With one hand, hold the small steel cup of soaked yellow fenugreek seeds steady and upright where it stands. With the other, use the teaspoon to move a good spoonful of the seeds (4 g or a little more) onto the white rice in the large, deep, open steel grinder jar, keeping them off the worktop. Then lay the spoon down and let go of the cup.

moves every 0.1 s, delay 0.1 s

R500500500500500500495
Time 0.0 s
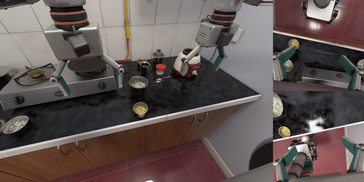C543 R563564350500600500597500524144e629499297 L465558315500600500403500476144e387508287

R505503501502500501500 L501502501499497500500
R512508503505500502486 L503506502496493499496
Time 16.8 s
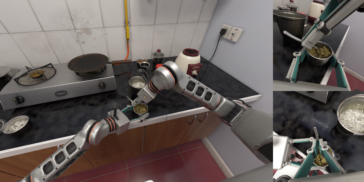C543 R495611350458587527554501584006e598594317 L503623345572530563566500425075e394622249

R492498505489500482500
R492498505489500482500
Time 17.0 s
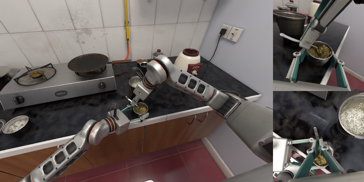C543 R494611351467592521555500584006e593589323 L503623345572530563566500425075e394622249

R493498505489500483500
R493498505489500483500
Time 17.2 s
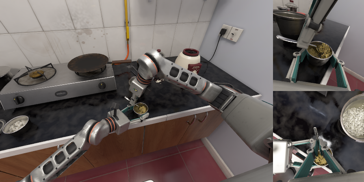C543 R493611351476596515555500584006e587583328 L503623345572530563566500425075e394622249

R493498504489500483500
R493498504489500483500e463461517
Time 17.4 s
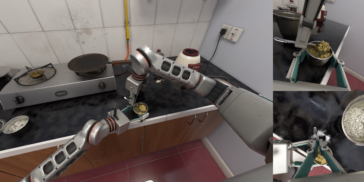C543 R492611352485599509555501584006e581577332 L503623345572530563566500425075e394622249

R493497504490500484500e464459514
R494497504492500486500e469462511
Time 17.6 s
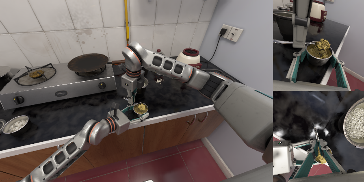C543 R490610353495600503554501584006e575571335 L503623345572530563566500425075e394622249

R496497503493500489500e475469507
R498498502
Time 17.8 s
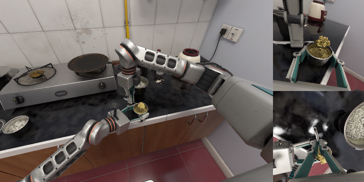C543 R489610353503600498555500584006e569564337 L503623345572530563566500425075e394622249

R500499502498500497500
R500499500
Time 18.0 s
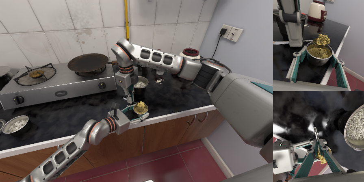C543 R489609354507600495555500584006e566560338 L503623345572530563566500425075e395622249

R500500500
hold
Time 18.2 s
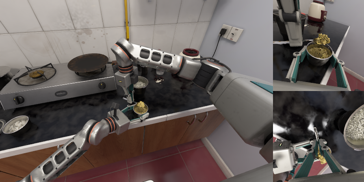C543 R489609354507600495554500584006e565559338 L503623345572530563566500425074e394622249

hold
hold
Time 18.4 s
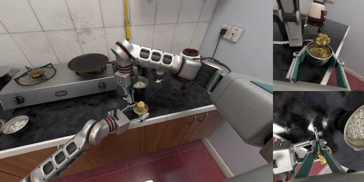C543 R489609354507600495554500584006e565559338 L503623345572530563566500425074e394622249

R499495504500499500500
R498489509500498500500
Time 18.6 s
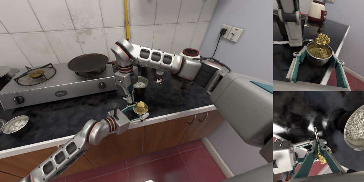C543 R489609354507600495554500584006e565559338 L503623345572530563566500425074e394622249

R496480516500496500500
R494473523500495500500
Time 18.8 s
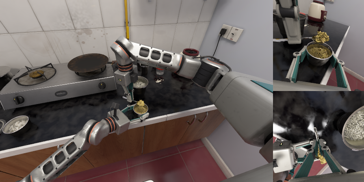C543 R489607355507600495553500585006e565558338 L503623345572530563566500425074e394622249

R493469529501493501500e488464503
R492468534502491503500
